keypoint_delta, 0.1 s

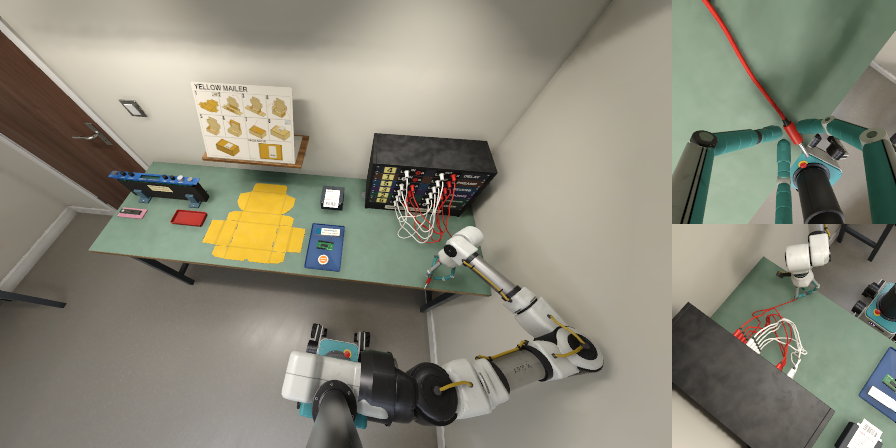R 430 1001 317, -12 98 -13, -10 -14 -98, 14, tips 0 -9 199, 19 11 199, -8 4 199. Base. Camera 1859, 0 86 51, 100 1 0

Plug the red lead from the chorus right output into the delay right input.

R504520506500500495501502504t500500500i500500500m500500500 B500500500
